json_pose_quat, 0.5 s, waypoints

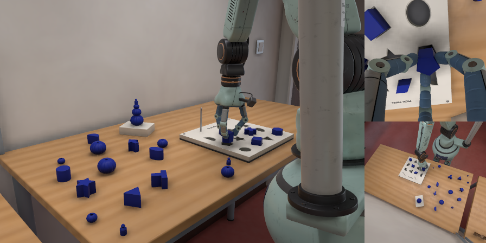R 309 -136 59, 0 0 -100, 66 75 0, 28, tips 0 -20 146, 21 12 146, -19 11 146. Base. Camera -219 616 365, 67 -69 -29, -72 -70 0
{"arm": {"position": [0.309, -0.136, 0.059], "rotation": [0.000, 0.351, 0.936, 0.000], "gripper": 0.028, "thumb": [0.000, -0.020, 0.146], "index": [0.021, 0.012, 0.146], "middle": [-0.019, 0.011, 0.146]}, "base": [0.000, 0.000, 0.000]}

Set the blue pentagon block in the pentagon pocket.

{"arm": {"position": [0.309, -0.136, 0.042], "rotation": [0.001, 0.349, 0.937, 0.000], "gripper": 0.013, "thumb": [0.000, -0.013, 0.143], "index": [0.011, 0.006, 0.142], "middle": [-0.009, 0.006, 0.142]}}
